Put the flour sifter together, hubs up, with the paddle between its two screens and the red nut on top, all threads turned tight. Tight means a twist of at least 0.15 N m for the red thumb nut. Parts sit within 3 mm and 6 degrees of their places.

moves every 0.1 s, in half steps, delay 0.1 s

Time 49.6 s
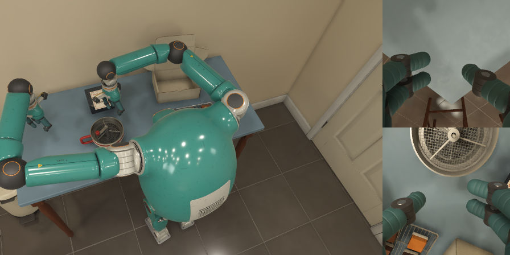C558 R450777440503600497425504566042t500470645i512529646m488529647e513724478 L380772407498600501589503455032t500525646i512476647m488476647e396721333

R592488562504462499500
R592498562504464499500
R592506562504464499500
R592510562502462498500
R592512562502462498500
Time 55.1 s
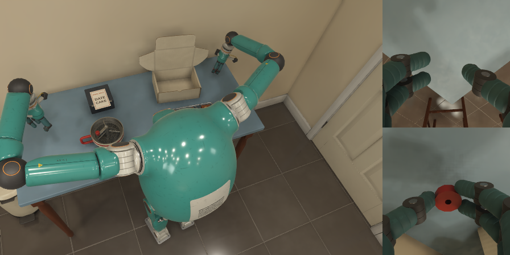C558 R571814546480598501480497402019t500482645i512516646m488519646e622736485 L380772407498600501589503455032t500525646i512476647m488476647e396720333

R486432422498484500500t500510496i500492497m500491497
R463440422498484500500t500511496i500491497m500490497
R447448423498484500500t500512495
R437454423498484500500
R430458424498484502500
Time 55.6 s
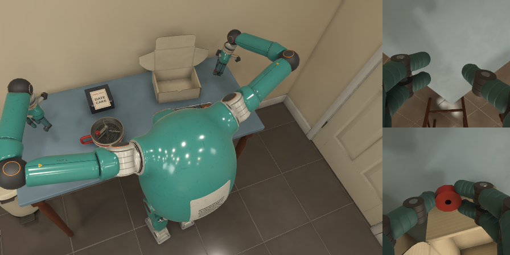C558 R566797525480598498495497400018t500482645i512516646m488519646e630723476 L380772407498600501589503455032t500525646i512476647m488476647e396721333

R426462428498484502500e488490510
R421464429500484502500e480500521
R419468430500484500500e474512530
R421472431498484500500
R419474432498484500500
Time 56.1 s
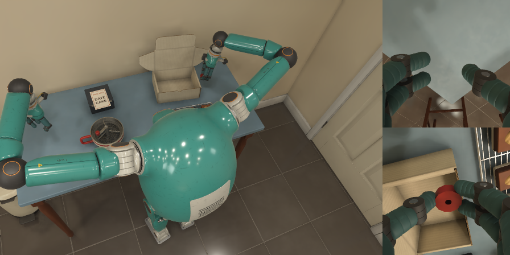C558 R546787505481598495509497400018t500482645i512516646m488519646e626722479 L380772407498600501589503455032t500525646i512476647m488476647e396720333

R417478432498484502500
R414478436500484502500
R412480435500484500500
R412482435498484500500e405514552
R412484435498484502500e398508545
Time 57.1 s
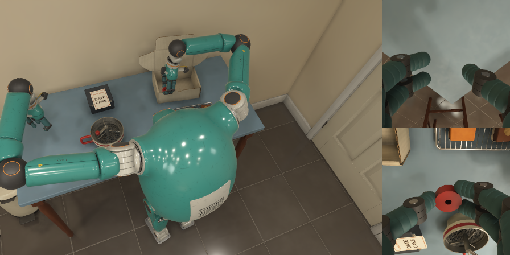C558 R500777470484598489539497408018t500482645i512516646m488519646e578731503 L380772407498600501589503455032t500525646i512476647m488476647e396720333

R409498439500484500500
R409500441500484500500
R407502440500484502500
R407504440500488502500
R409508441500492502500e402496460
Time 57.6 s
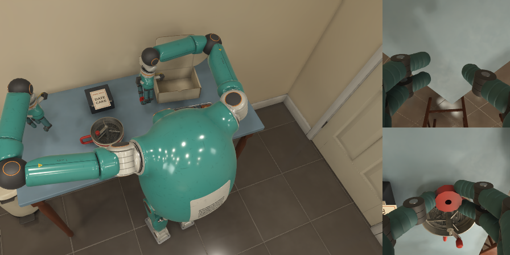C558 R475777453486598487552496415018t500482645i512516646m488519646e546731499 L380772407498600501589503455032t500525646i512476647m488476647e396721333

R409510443
R409512443
R409518443
R410524445m500489496
R419534451
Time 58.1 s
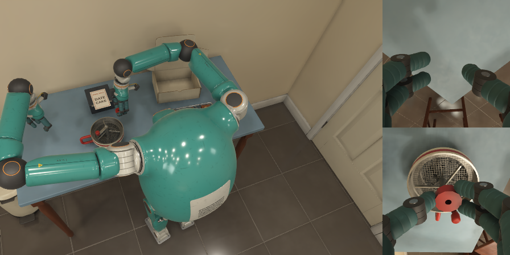C558 R449780438486598486555496417018t500482645i512516646m488519646e520732486 L380772407498600501589503455032t500525646i512476647m488476647e396720333

R432540459
R454542471
R478538486e484512479
R492524497e495506493
hold
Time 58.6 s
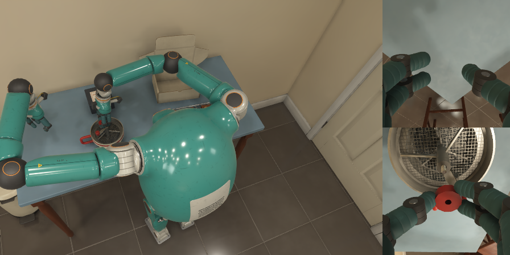C558 R434791428486598486555496417018t500482645i512516646m488519646e507737473 L380772407498600501589503455032t500525646i512476647m488476647e396721333

hold
hold
hold
hold
R502500500
R506502503
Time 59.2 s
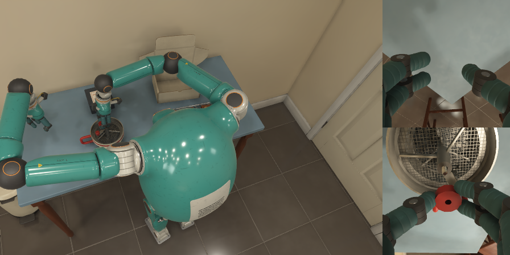C558 R434792428485598486555497417018t500482645i512516646m488519646e507737473 L380772407498600501589503455032t500525646i512476647m488476647e396721333

R509504508
R509504508
R507504507
R507506505
R507506505
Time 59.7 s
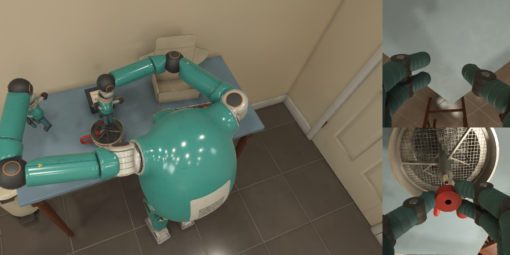C558 R436793430485598486555497417018t500482645i512516646m488519646e509737475 L380772407498600501589503455032t500525646i512476647m488476647e396721333

R506504503
R502504502
R502506502
R500510500
R500512500
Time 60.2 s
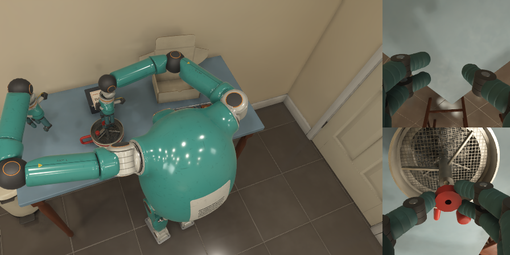C558 R437794431485598486555497417018t500482645i512516646m488519646e510738476 L380772407498600501589503455032t500525646i512476647m488476647e396721333

R500512500
R500500500
hold
R500500500
hold
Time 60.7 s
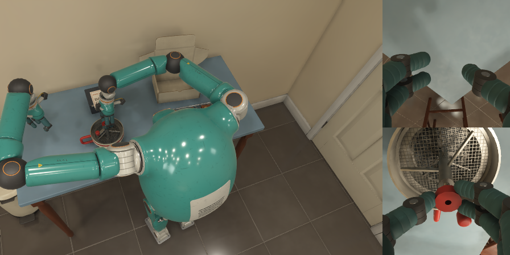C558 R437795430485598486555496417018t500482645i512516646m488518646e510739476 L380772407498600501589502455032t500525646i512476647m488476647e396721333

hold
hold
R498492500
R494482497
R487482492t500510497i500493498m500491497
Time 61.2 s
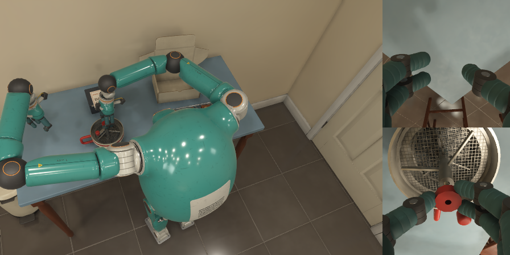C558 R436794430485598486555497417018t500482645i512516646m488518646e510739476 L380772407498600501589503455032t500525646i512476647m488476647e396721333

R486490489t500508498i500495499m500492498
R489496492
Rt500508497
Ri500494498
hold
hold
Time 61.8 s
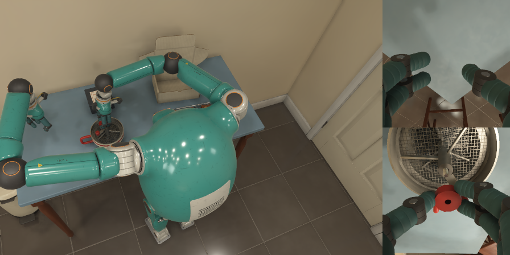C558 R434792429485598486555497417018t500482645i512516646m488519647e508737473 L380772407498600501589503455032t500525646i512476647m488476647e396721333

R504502503
R507504505
R509504506
R509504506
R507504505
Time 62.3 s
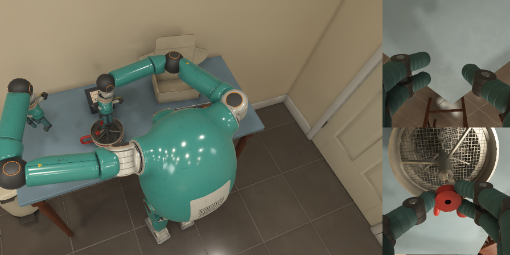C558 R435792430485598486555497417018t500482645i512516646m488519647e509738475 L380772407498600501589503455032t500525646i512476647m488476647e396721333

R506504503
R506504503
R504506503
R502506502
R500508500
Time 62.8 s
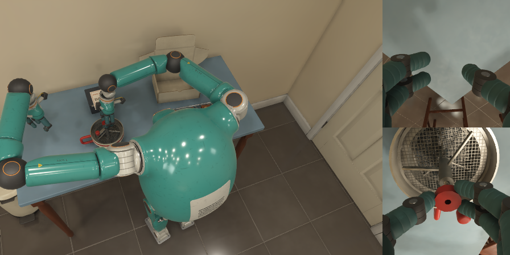C558 R437794431485598486555497417018t500482645i512516646m488519647e510739476 L380772407498600501589503455032t500525646i512476647m488476647e396721333

R500510500
R500512500
R500512500
R500512500
R500510500
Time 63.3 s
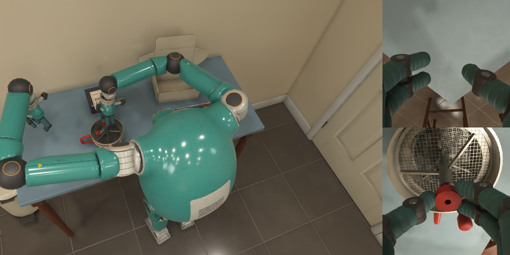C558 R437797431485598486555497417018t500482645i512516646m488519647e510740476 L380772407498600501589503455032t500525646i512476647m488476647e396721333

R500510500
R500510500
R500500500t500509497
Rt500510497i500493498m500491497
Rt500510496
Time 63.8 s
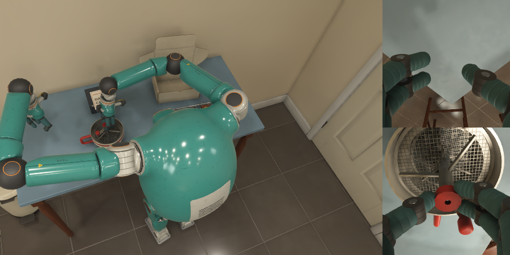C558 R437798431485598486555497417018t500482645i512516646m488519647e510741476 L381772407498600501589503455032t500525646i512476647m488476647e396721333

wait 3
Rt500509497i500494498m500492497
Rt500504499i500498499m500497499
Rt500499500i500501500m500501500
Rt500498500i500502500m500502500
Rt500497500i500503500m500503500
hold
Rm500501500
Ri500502500
Rt500498500i500504500m500501500
R500500500507500493500t500497500m500502500
R498500498515500484500t500503500i500498500m500497500
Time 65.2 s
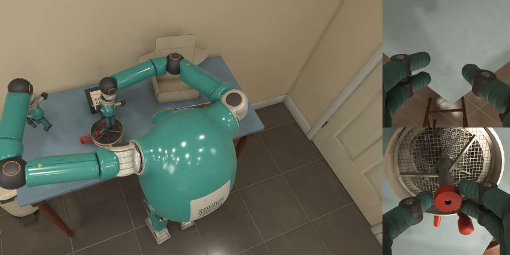C558 R437798431485598486555497417026t500478645i512521646m488522647e510741476 L380772407498600501589503455032t500525646i512476647m488476647e396721333

R496498497518500481500t500505500i500496500m500495500
R496500497518500481500
R498500500513500486500t500505500i500496500m500498500
Rt500501500i500496501m500500499
R500502500i500496501
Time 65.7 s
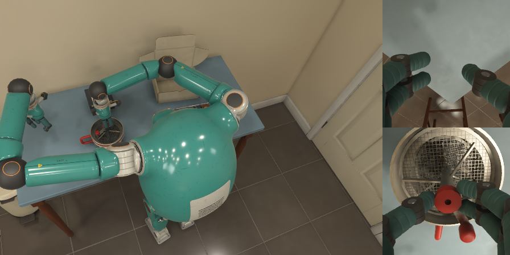C558 R437798431500600500555500416021t500481646i512518646m488520647e502737466 L380772407498600501589503455032t500525646i512476647m488476647e396721333

Rt500502499i500500499m500497499
Rt500507498i500497498m500494499
Rt500509497i500496498m500492499
R500500500500502500500t500509497i500495498
R500500500500536500500m500493498
R500500500500580500500i500495498
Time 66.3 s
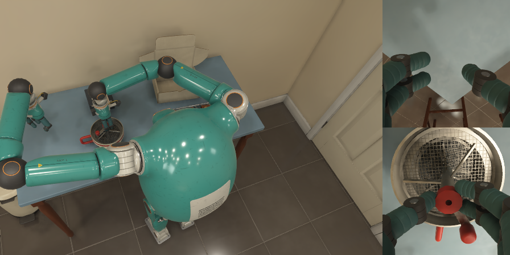C558 R437798431500600500554500416019t500483645i512517646m488520647e502737466 L380772407498600501589503455032t500525646i512476647m488476647e396721333

R502500500500604500500m500492498e502496502
R502502500500608500500t500509497
R500502500500610498500
R500502500500610498500i500495498e500496500
R500502500500610500500t500510496i500494498m500491497
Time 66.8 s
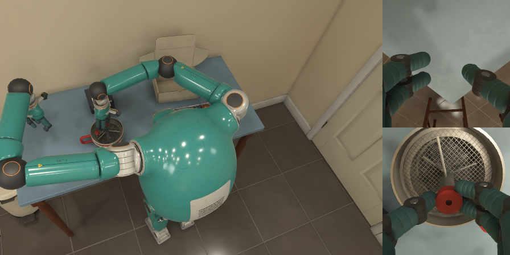C558 R437798431500600500469500405018t500483645i512516646m488520647e503737466 L381772407498600501589503455032t500525646i512476647m488476647e396721333

R500502500502610500500i500493498m500490497
R500502500500608498500
R500502500500608498500t500510496e500494500
R500502500500610500500
R502502500500610500500
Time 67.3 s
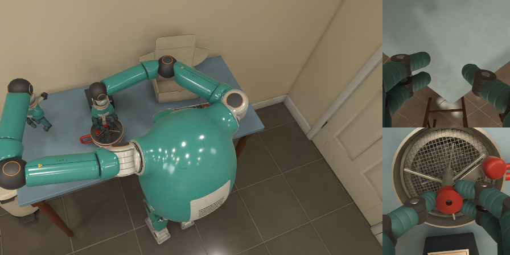C558 R437798430500600500403500477018t500483645i512516646m488520647e502736466 L380772407498600501589503455032t500525646i512476647m488476647e396721333

R502502502500610498500
R500502502500610498500e499494496
R498502500500610498500
R500502500500610500500
R500502498500608500500
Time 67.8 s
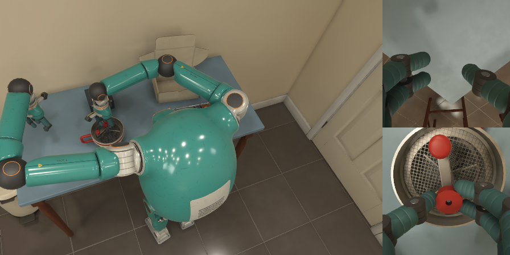C558 R437798430500600500430500571018t500483645i512516646m488520647e502735466 L380772407498600501589503455032t500525646i512476647m488476647e396720333

R500502498500610500500e498494498
R500502498500610498500
R500502498500610498500
R500502500500610500500e498494500
R498502500500606500500t500509497i500494498m500492498
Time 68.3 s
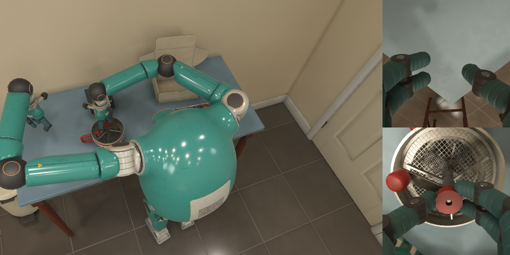C558 R437798430500600501523499597018t500483645i512516646m488520647e502734465 L380772407498600501589503455032t500525646i512476647m488476647e396721333

R498500498500572500500t500504499i500498499m500496499
R500496498t500499500i500501500m500501500
R501496496500468502500t500498500i500502500m500502500
R500498498500418502500t500497500i500503500m500503500
R500498498500396500500t500497500i500503500m500503500e502502500
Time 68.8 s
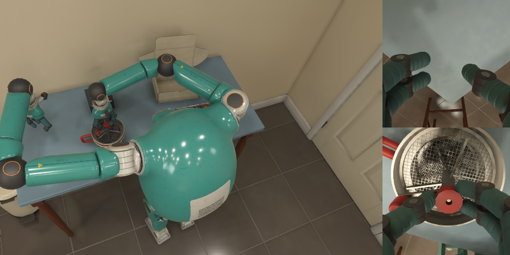C558 R437798430500600501561500579021t500481646i512518646m488521647e502733465 L380772407498600501589503455032t500525646i512476647m488476647e396720333

R502500500500390500500t500497500m500502500
R502500500500388500500t500497500m500500499
R502500500498390500500i500501500m500499500e502502502
R500500500498388500500i500501500m500499500
R500500502500388500500i500501500
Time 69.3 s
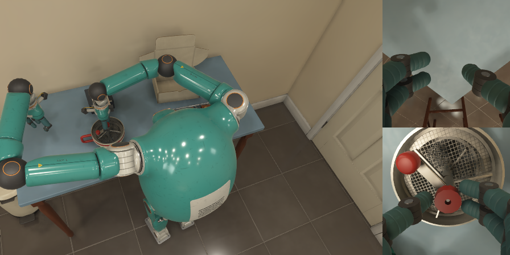C558 R437798430500600500466500594028t500477646i512521646m488523646e502734466 L380772407498600501589503455032t500525646i512476647m488476647e396721333

R502502500500390502500
R502500500500390502500e502500502
R500500502500388500500
R500500502500388500500
R500502500500388500500
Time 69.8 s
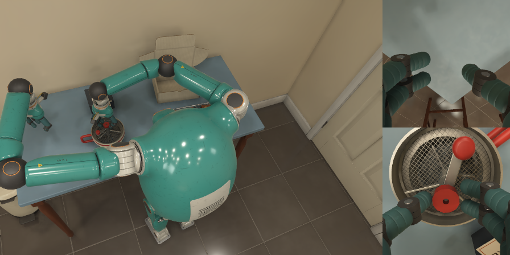C558 R437798430500600500404500528028t500477646i512522646m488523647e503735466 L380772407498600501589503455032t500525646i512476647m488476647e396720333

R500500502500390500500e500498500
R500500502500390500500
R498500502500390502500
R498500500500390502500
R500500500500388500500e498498498
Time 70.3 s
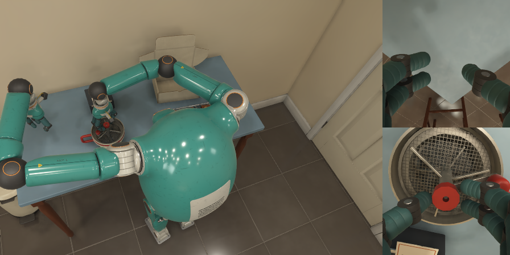C558 R437798431500600500434500425029t500477646i512522646m488523647e503736466 L380772407498600501589503455032t500525646i512476647m488476647e396721333

R498500500500388500500
R498500500500390500500
R498500500500388500500
R498500500500388500500e498498498
R498500500500388500500
